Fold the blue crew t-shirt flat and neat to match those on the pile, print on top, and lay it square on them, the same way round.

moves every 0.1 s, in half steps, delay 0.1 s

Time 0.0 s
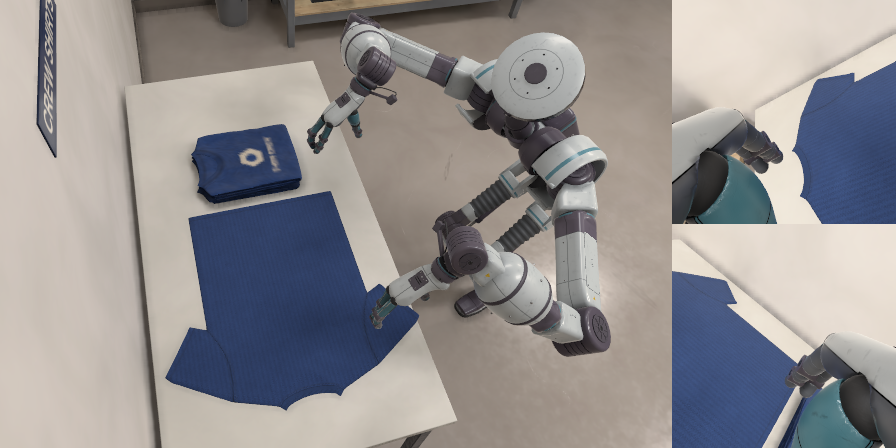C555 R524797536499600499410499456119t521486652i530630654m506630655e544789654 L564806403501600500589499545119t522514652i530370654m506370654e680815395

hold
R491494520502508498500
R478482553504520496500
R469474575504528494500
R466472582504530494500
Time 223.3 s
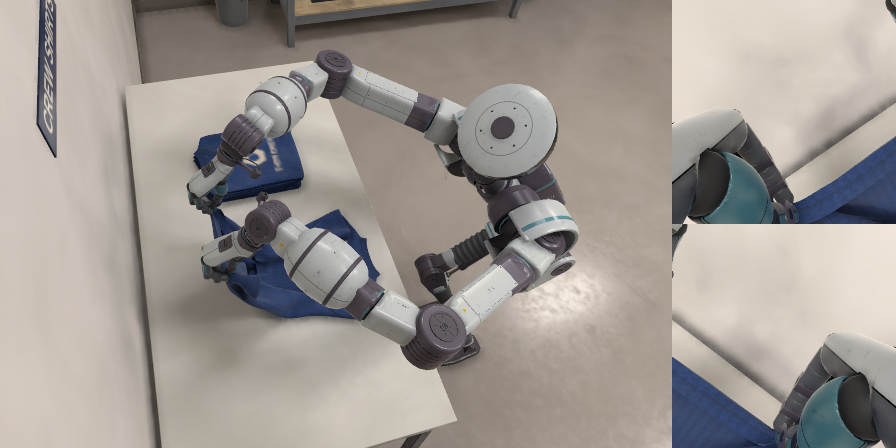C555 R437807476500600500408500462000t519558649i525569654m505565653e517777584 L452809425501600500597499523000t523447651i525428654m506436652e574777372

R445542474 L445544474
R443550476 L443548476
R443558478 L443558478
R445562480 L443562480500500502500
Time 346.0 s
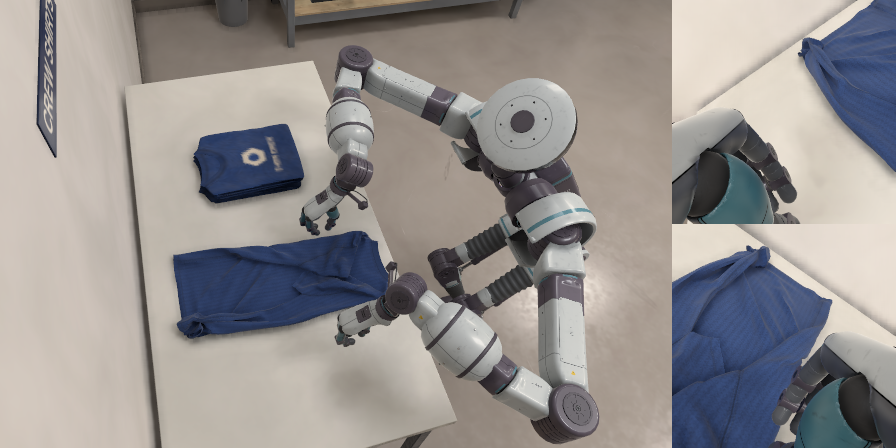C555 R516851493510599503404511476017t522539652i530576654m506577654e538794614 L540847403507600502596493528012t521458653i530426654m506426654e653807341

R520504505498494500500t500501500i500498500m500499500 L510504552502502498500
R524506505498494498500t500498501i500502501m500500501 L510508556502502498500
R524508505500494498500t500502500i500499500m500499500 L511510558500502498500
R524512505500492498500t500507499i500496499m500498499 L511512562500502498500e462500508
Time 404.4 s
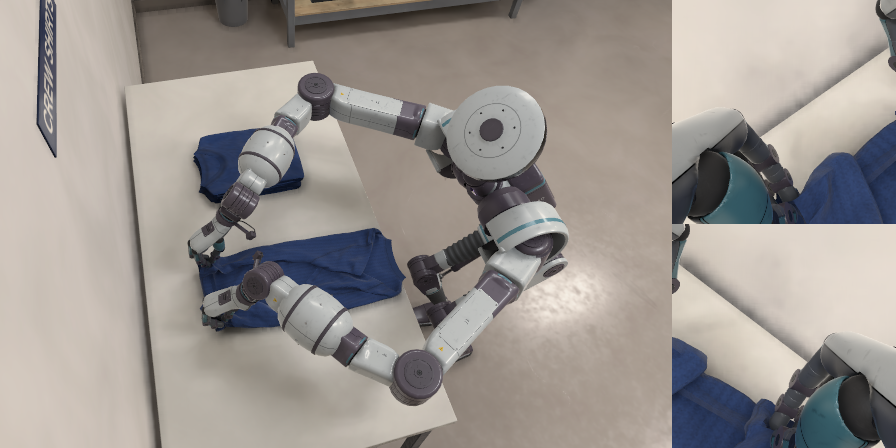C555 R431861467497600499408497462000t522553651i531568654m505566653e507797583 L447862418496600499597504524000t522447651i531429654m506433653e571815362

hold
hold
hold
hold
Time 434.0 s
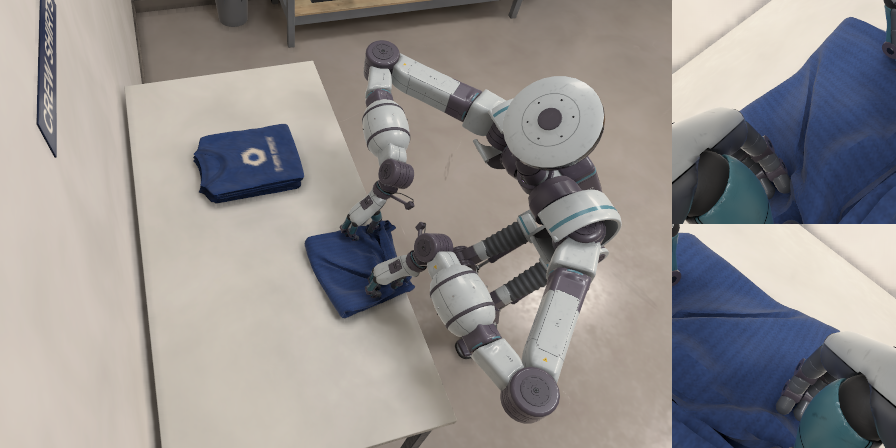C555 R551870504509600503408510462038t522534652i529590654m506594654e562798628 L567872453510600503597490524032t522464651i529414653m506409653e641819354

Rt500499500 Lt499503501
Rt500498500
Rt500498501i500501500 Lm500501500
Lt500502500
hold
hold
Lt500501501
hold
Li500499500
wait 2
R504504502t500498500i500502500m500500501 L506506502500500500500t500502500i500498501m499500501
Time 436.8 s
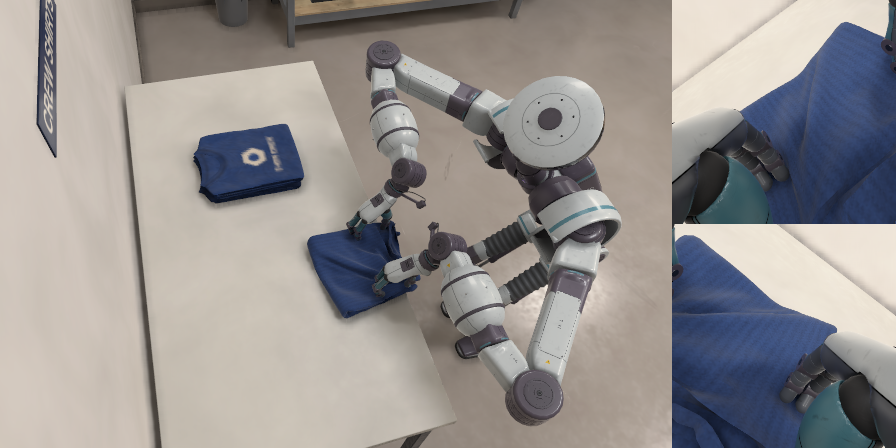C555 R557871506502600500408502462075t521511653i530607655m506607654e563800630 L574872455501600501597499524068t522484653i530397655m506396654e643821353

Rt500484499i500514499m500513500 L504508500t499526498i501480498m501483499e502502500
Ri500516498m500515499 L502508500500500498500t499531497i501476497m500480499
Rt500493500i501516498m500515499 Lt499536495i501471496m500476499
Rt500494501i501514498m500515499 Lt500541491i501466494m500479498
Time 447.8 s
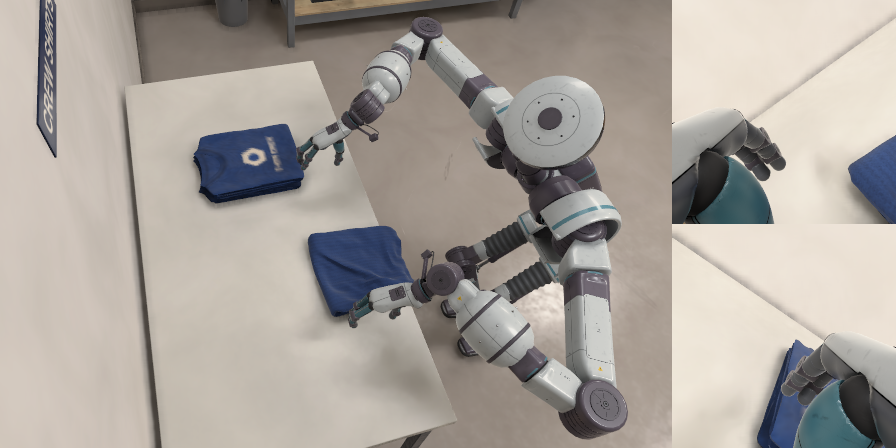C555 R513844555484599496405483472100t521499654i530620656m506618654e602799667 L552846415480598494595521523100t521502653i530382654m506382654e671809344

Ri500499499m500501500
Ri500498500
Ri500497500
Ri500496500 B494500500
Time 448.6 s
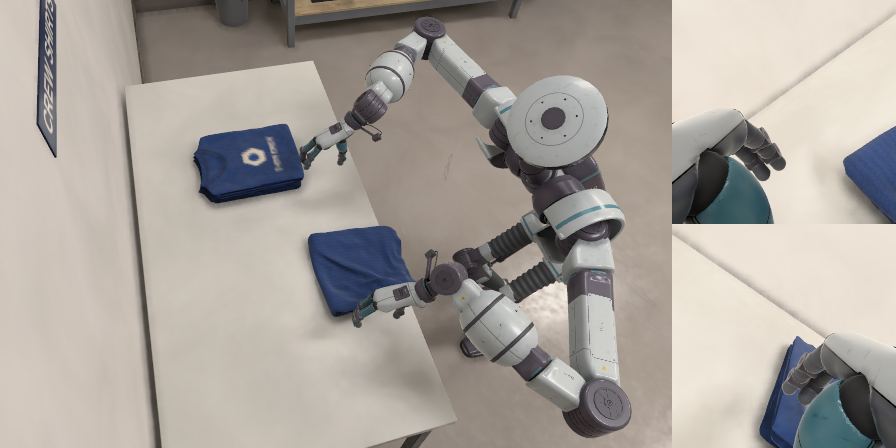C555 R517844556484599496405483472100t521498654i530619655m506618654e608799668 L557847417481598494595520523100t521502653i530382654m506382654e677809345

Rt500495499i500501499m500502500 B442501500
B436500500
B433500500
B433500500
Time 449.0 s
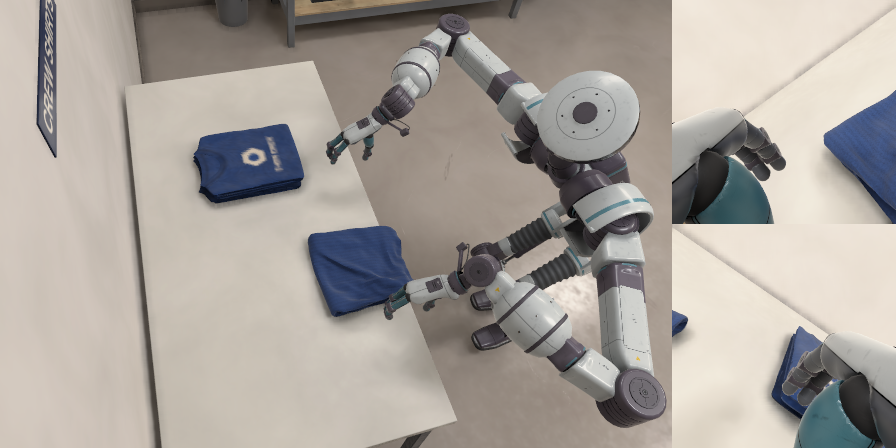C555 R541844563484599496405483472099t521499653i530618654m506618654e631799675 L581846423480598494595521523100t521502653i530382654m506382654e700809352

B435501500
B439501500
B445500500
B454500500
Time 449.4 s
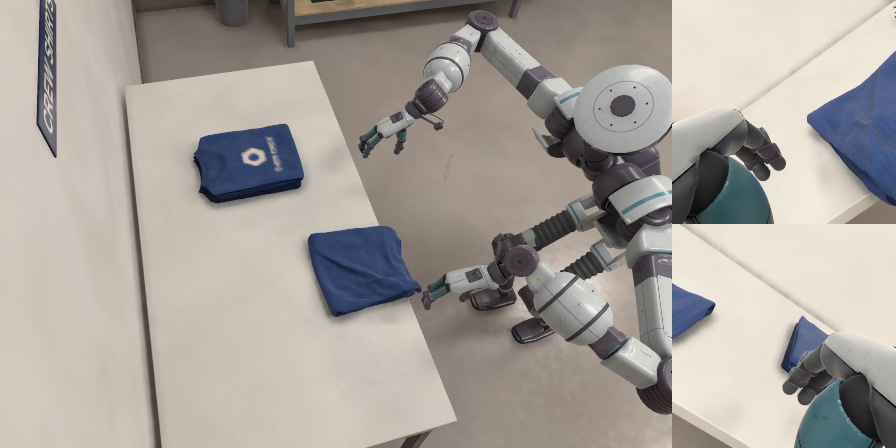C555 R568843571483598496405483472100t521498653i530618654m506618654e657799682 L608846431480598494595521523100t521502653i530382654m506382654e726809359

B464500500
B476500500
B488500500
hold
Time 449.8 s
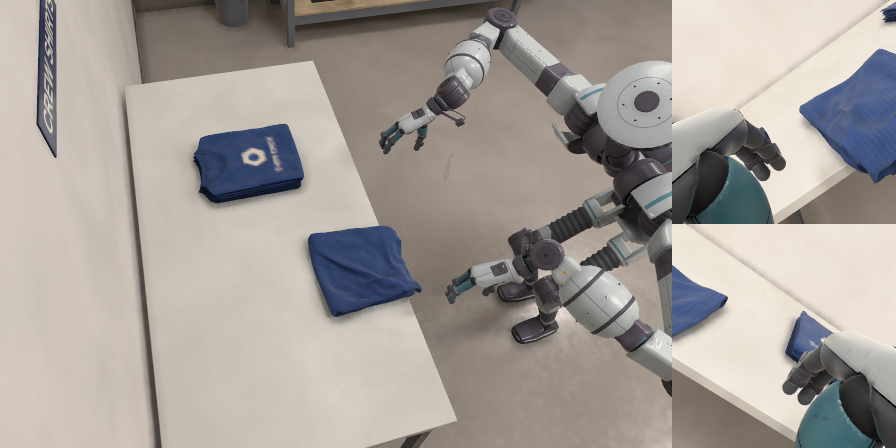C555 R584843575483598495406482472100t521498653i530618654m506618654e673799687 L624845436479598494595522523100t521502653i530382654m506382654e742809364

hold
hold
hold
hold
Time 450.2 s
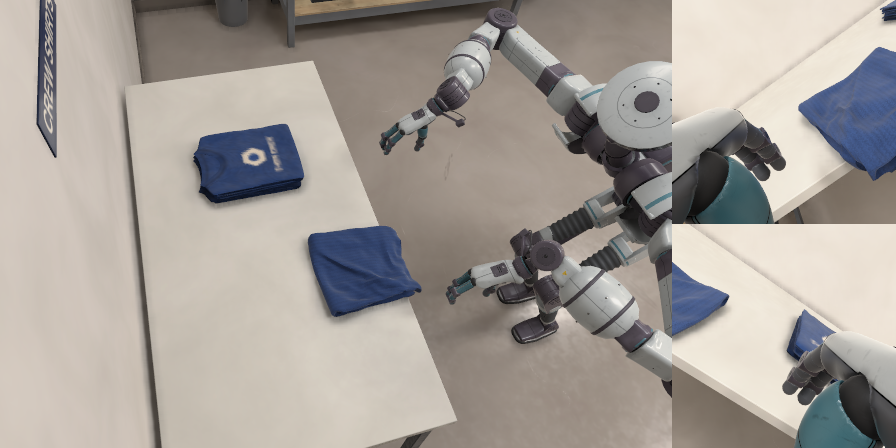C555 R583844575484599496405483472100t521498653i530618654m506618654e673799687 L623846435480598494595521523100t521502653i530382654m506382654e742809364

hold
hold
hold
hold
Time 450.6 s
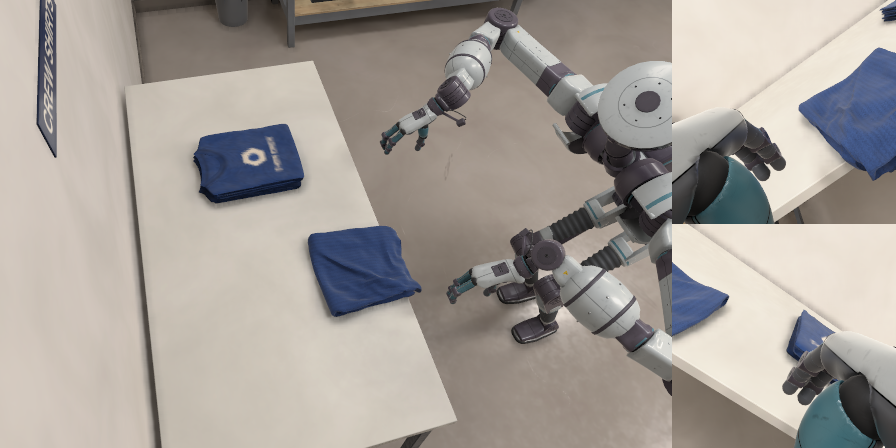C555 R583843575483599496405483472100t521498653i530618654m506618654e673799687 L624846436480598494595521523100t521502653i530382654m506382654e742809364

R502500496498500498500
R505502488494500496500
R507506480488502495500
R509508474484504493500
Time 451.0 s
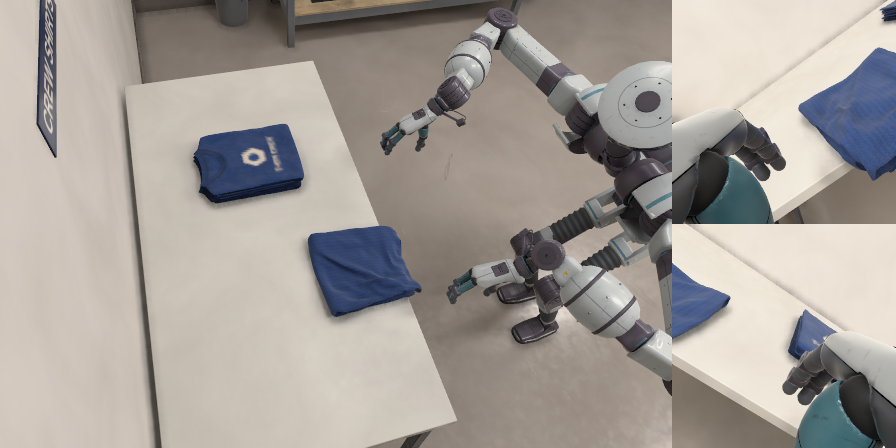C555 R584844574485599494405483473100t521498653i530618654m506618654e673799687 L624846436480598494595521523100t521502653i530382654m506382654e742809364

R512508465480504491500
R516508459475504489500
R520508453471504485500
R524506447465506482500
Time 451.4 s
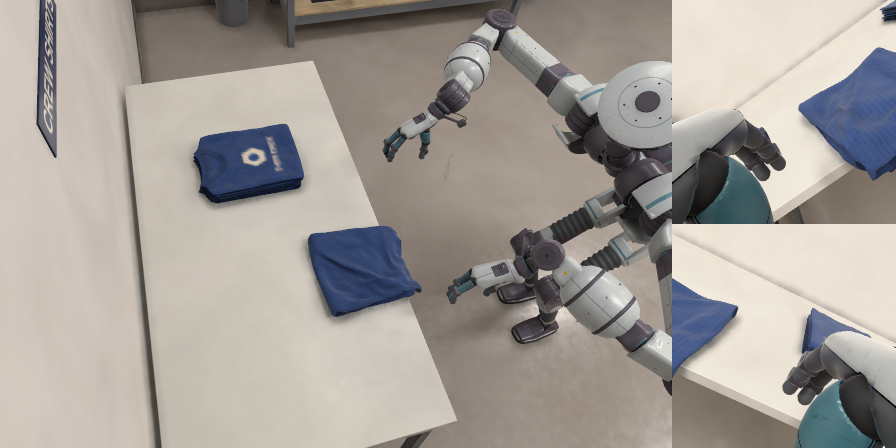C555 R587845566490598480404486478100t521498653i530618654m506618654e672800686 L624846436480598494595521523100t521502653i530382654m506382654e742809364

R525504441463508478500
R529504437459510474500
R531500435457510472500
R533496432453512468500
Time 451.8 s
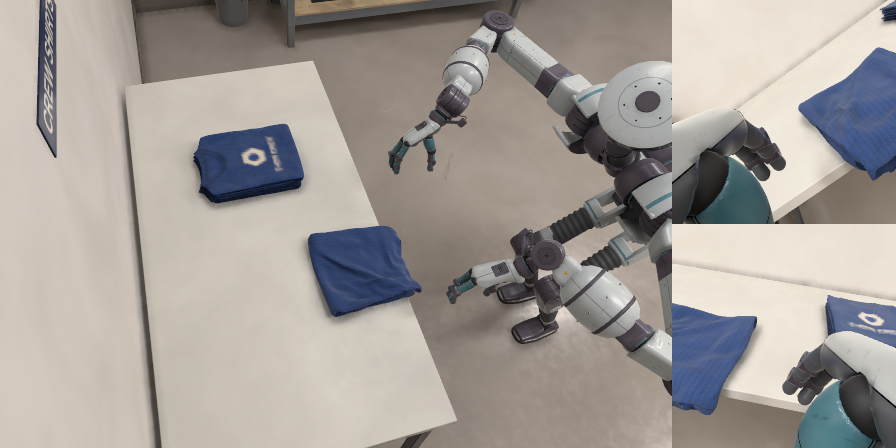C555 R592846553503589455401496485100t521498653i530618654m506618654e670801685 L624846436480598494595521523100t521502653i530382654m506382654e742809364

R533490432450514462500
R535486432448516456500
R535482432446516452500e490506494
R533478434444518448500
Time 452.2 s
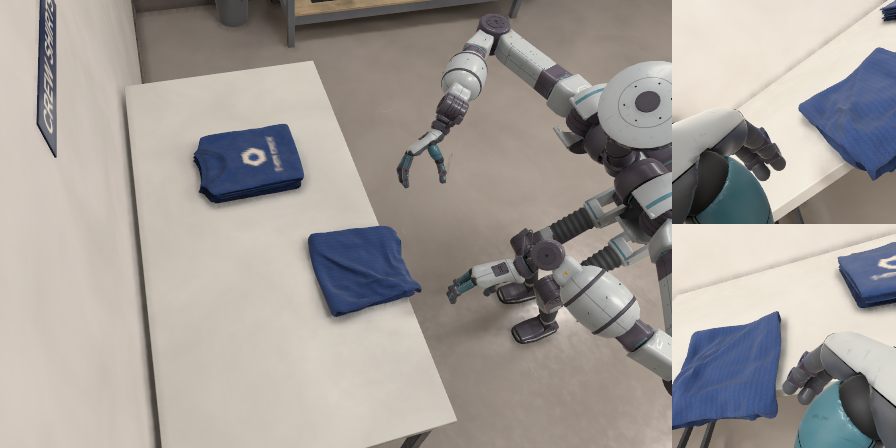C555 R600843537518566427402518493100t521498653i530618654m506618654e668804684 L624846436480598494595521523100t521502653i530382654m506382654e742809364

R527472441443518444500
R524470447445520438500
R518466453443520434500
R514466457443520430500
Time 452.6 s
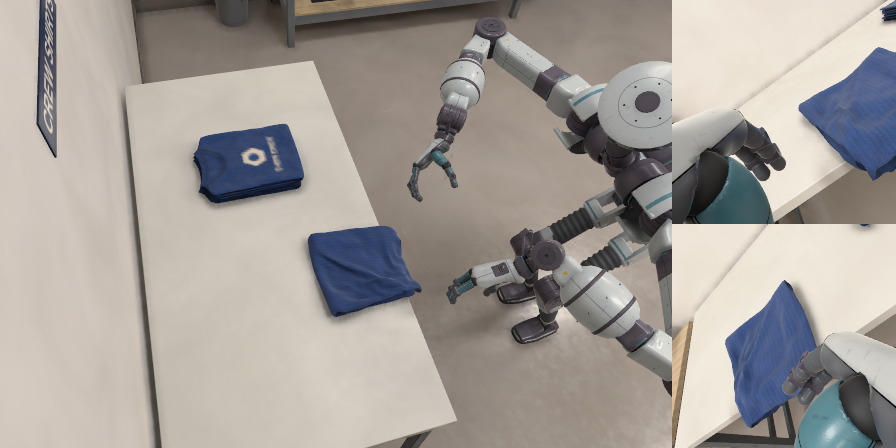C555 R606836524524522405415552491100t521498653i530618654m506618654e665806682 L624846436480598494595521523100t521502653i530382654m506382654e742809364

R504466466443520426500
R499468472445520422500
R491472480444520420500
R487476485444518418500
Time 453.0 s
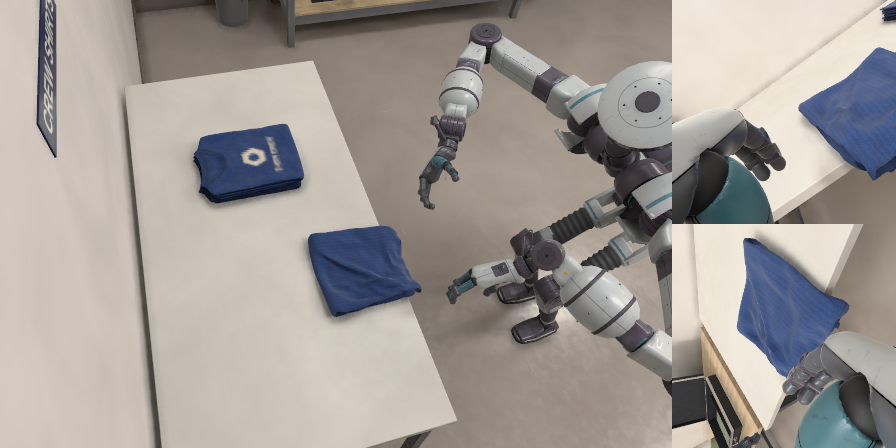C555 R607826516508472404449582472100t521498653i530618654m506618654e662811679 L624846436480598494595521523100t521502653i530382654m506382654e742809364

R482484491444516416500
R478492495444516416500e485526483
R476500497444514416500e485524485
R476508499444512418500e485526485
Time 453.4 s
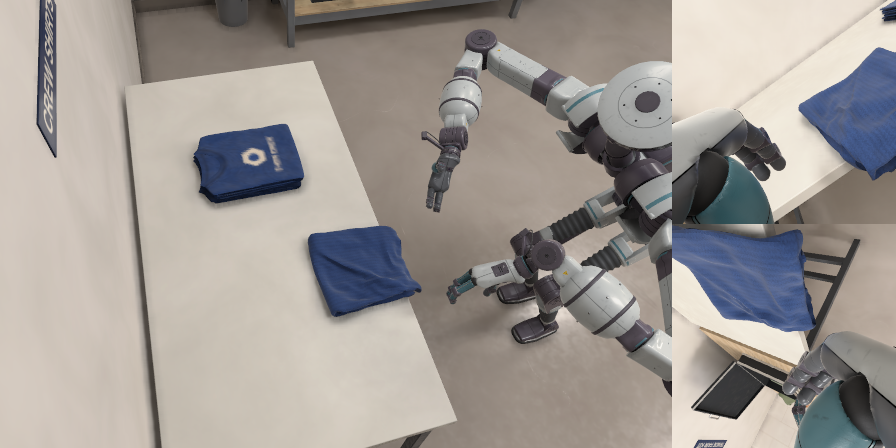C555 R601821515470442425495580440100t521498653i530618654m506618654e659816677 L624846436480598494595521523100t521502653i530382654m506382654e742809364

R478516501444510418500e485532481
R480522501444508420500e485534481
R482528501443508422500e485536481
R486534501443506424500e487538479
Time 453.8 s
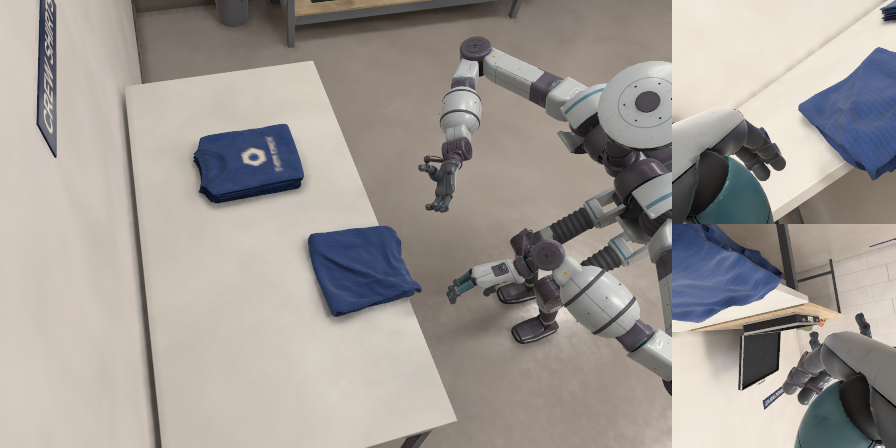C555 R595824516430446453527541413100t521498653i530618654m506618654e656822673 L624846436480598494595521523100t521502653i530382654m506382654e742809364

R490538500445506426500e487536479
R492540500447506430500e489536478
R494544500447506434500e489538478
R496544502447508438500e491538478
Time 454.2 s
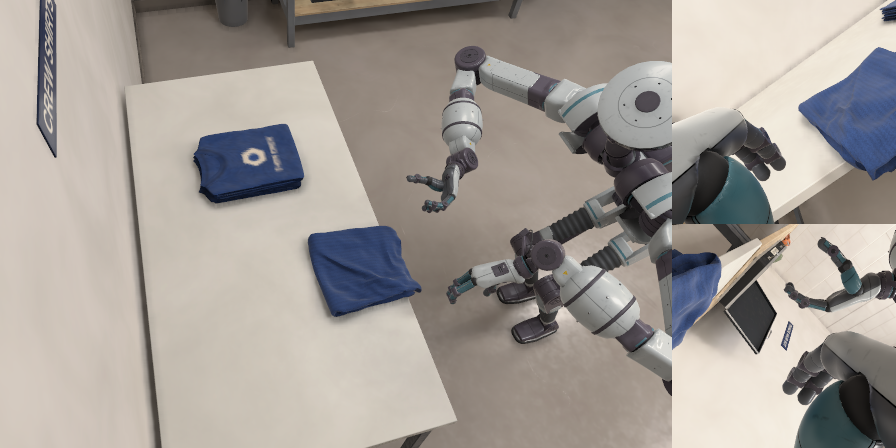C555 R591833517407476473531486406100t521498653i530618654m506618654e653830669 L624846436480598494595521523100t521502653i530382654m506382654e742809364

R500546502449508442500e493538478
R502544502452508446500e495536478
R504546504454510450500e495534480
R504544504456510454500e495532480
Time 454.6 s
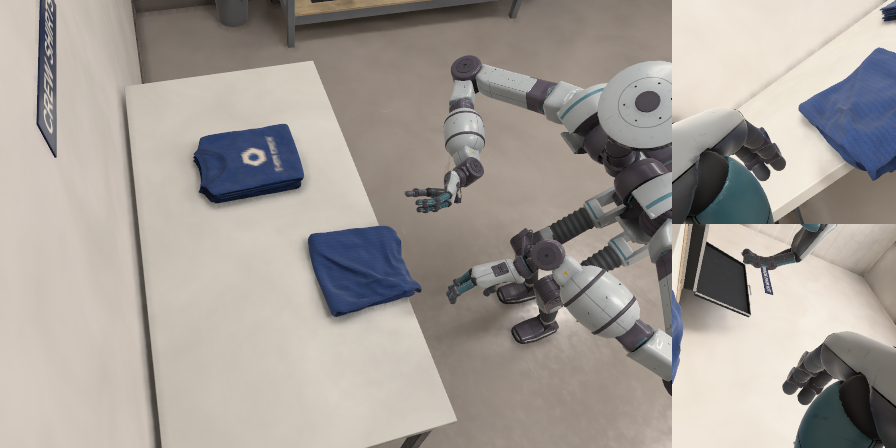C555 R590844518402509481511442419100t521498653i530618654m506618654e652837665 L624846436480598494595521523100t521502653i530382654m506382654e742809364

R506542504458510458500e497532480
R508540504460512462500e497532482
R508536504464512466500e497528482
R508534506469510469500e501526486
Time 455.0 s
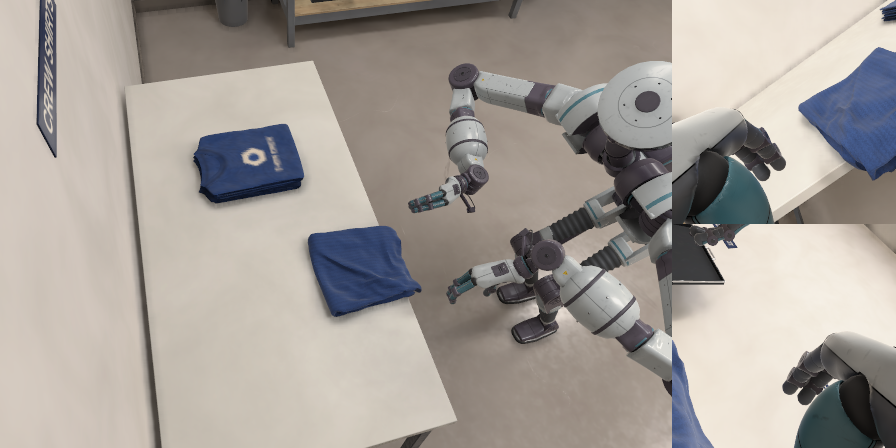C555 R592854519408533481483421442100t521498653i530619654m506618654e651844661 L623846436480598494595521523100t521502653i530382654m506382654e742809364

R508530506471510473500e499522488
R508528504475510477500e499522486
R506524504479510481500e499518488
R504520504483508485500e500514490
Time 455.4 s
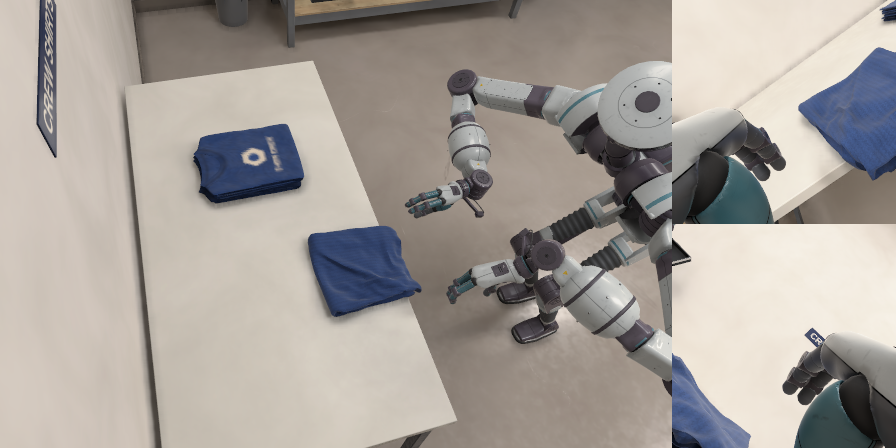C555 R594861520415547478463415462100t521498653i530618654m506618654e651848658 L624846436480598494595521523100t521502653i530382654m506382654e742809364

R506518504485506487500e500512494
R504514502490504490500e500510494
R502506502494504494500e500506496
R502502500
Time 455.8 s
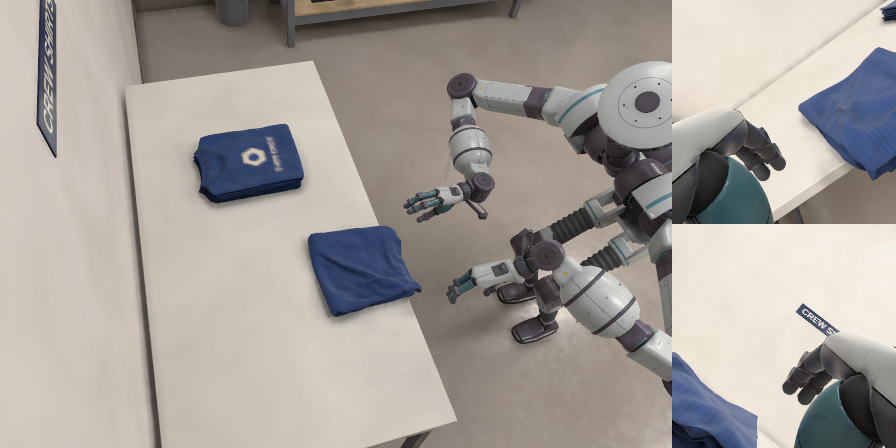C555 R595865521418552476454415473100t521498653i530618654m506618654e651851657 L624846436480598494595521523100t521502653i530382654m506382654e742809364

hold
R500502500
hold
hold
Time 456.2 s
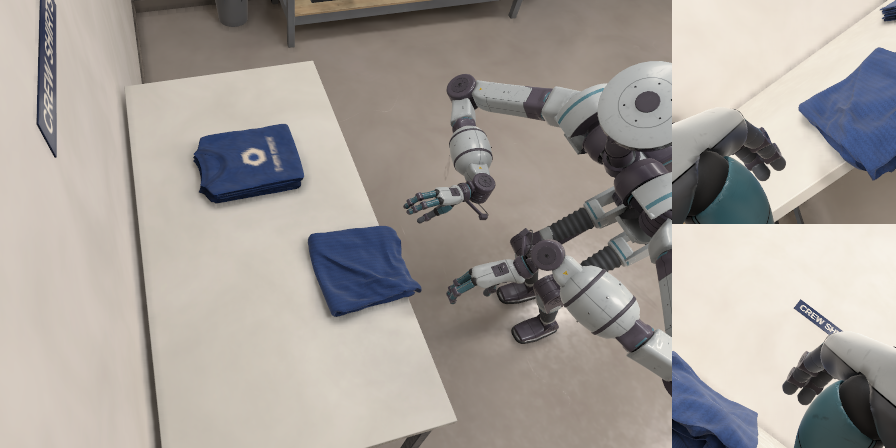C555 R595865521419553476452416475100t521498653i530618654m506618654e651851657 L624846436480598494595521523100t521502653i530382654m506382654e742809364

R500502500 L496504506498500506500
R500504498500500502500 L495510512496500510500
R500506498498500502500 L493516516495500514500
R500506498498500502500 L491518518495500516500
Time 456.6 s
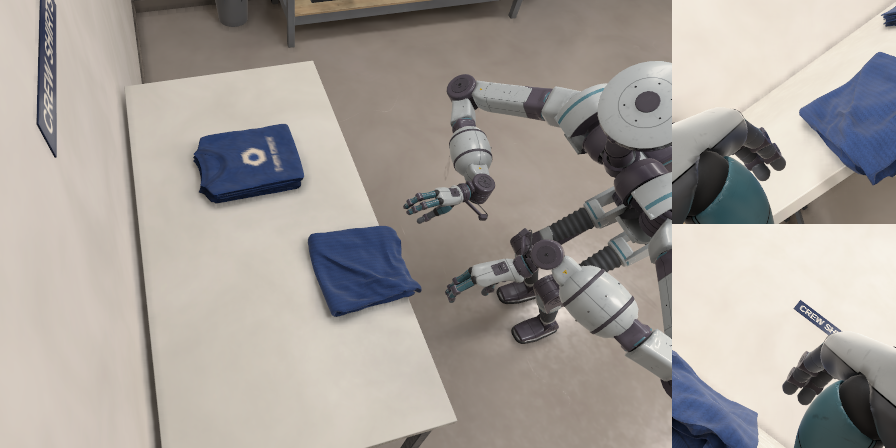C555 R595866520418552476453415475100t521498653i530618654m506618654e651852657 L623847437475597492594526522100t521502653i530382654m506382654e742810364

R500508498 L491520520495500520500
R500508498500500504500 L491522522495500520500
R500510498 L489524525493500522500
R500510498498500504500 L487526527493500524500
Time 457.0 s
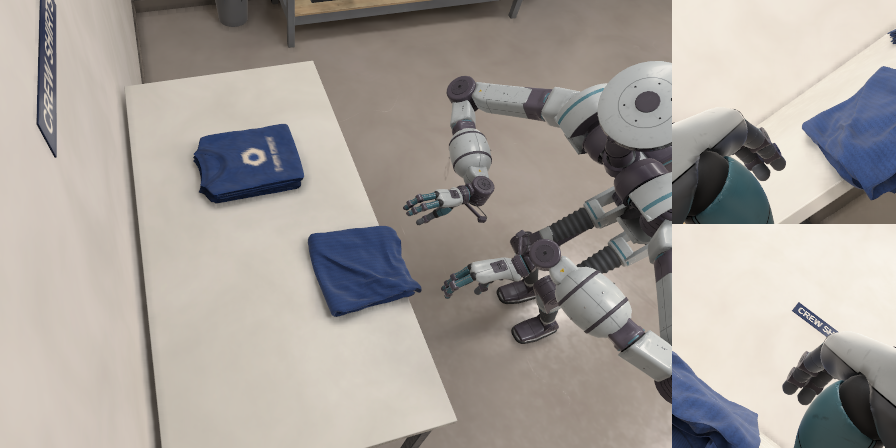C555 R595867520417550476455414475100t521498653i530618654m506618654e652853656 L620851441462592489589539521100t521502653i530382654m506382654e741815365

R498510498 L489530527493500524500
R498510496498500504500 L489530527491500524500e480534509
R500510496 L489532529491500526500
R500510498498500504500 L489532529491500526500
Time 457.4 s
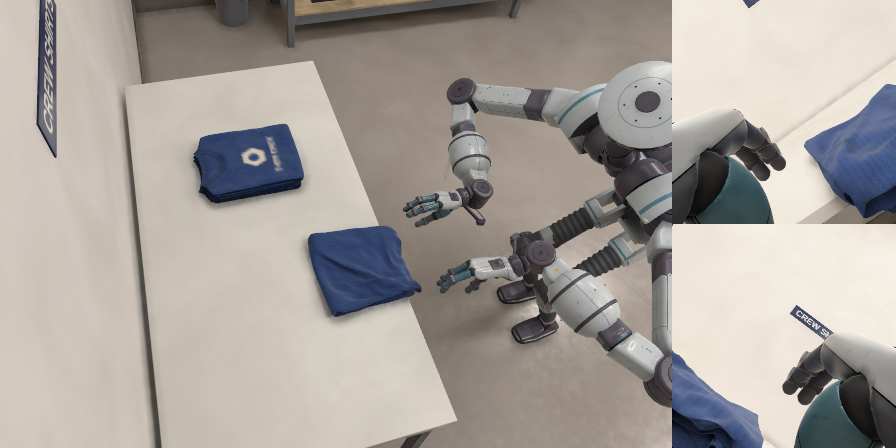C555 R595869519416548475457413476100t521498653i530619654m506618654e652855655 L617856447446583484581556518100t521502653i530382654m506382654e737822366

R500510498498500504500 L489534529493500526500
R500510496498500504500 L489534527493500526500
R498510496500500504500 L489536527493500526500
R498510498500500504500e498502496 L489536527491500524500
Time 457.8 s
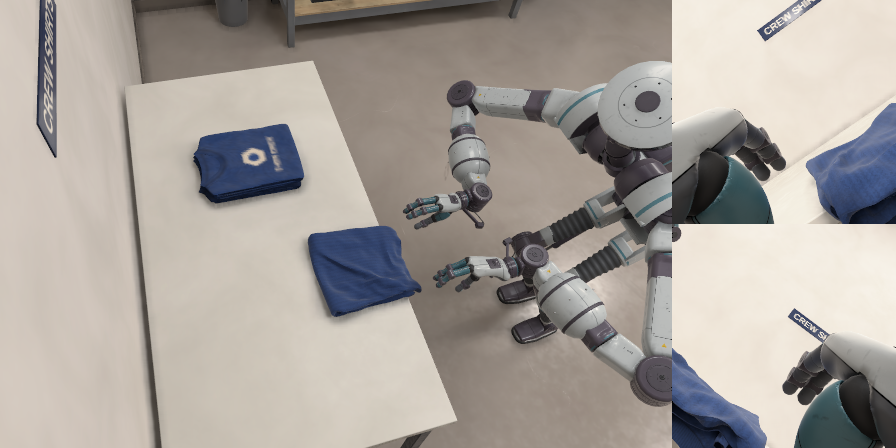C555 R595871519415546475459411477100t521498653i530618654m506618654e653857655 L615863453432570480569571515100t521502653i530382654m506382654e733833370

R500510498498500504500e498500496 L489536527491500522500e475548521
R500510498e500504496 L491534524493498522500e477544521
R500510498498500502500 L491532522495500522500
R498508498500500504500 L491532520495500520500
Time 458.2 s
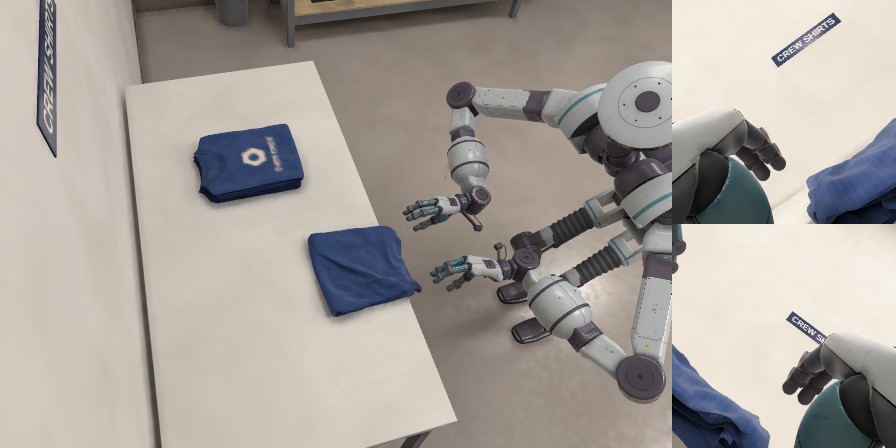C555 R594873518414543474461410478100t521498653i530618654m506618654e653858654 L612869458421557477556582511100t521502653i530382654m506382654e729843374

R500508498 L493530518493500518500
R500508498500500502500 L493528520493500518500
R500506498498500502500 L495524516495500516500
R500504498 L497520514497500512500
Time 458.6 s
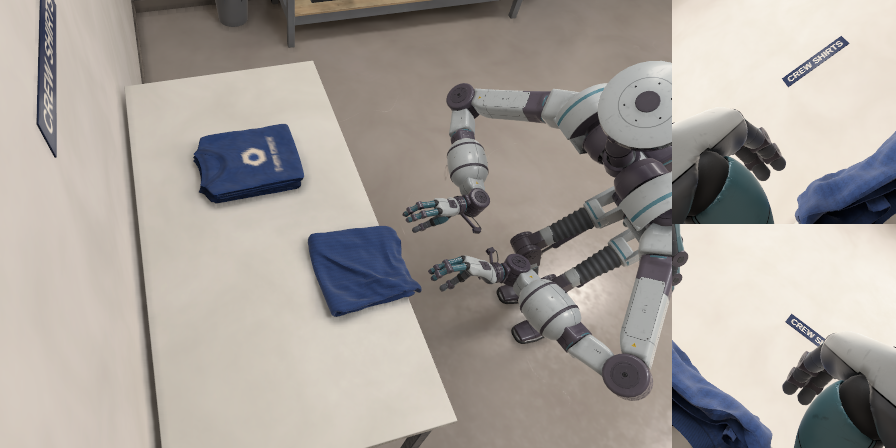C555 R594875518413541474463410478100t521498653i530618654m506618654e653859653 L611875462414545475544589507100t521502653i530382654m506382654e726852378

L498512508e490510508
L498504502500500502500e492500502
R500500500
hold
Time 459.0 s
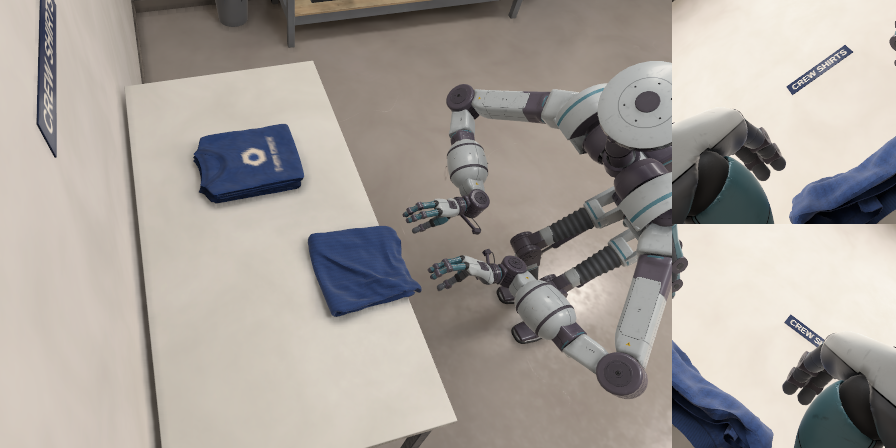C555 R594875518413541474464409479100t521498653i530618654m506618654e653860653 L610876464412541474541591506100t521502653i530382654m506382654e724855381

R500502500 L500500500
R496506498500500504500 L498506500498500504500
R494510494498500506500 L494510498498500506500
R490514492498500506500 L490516496498500506500
R488514493498500508500 L486514495498500508500
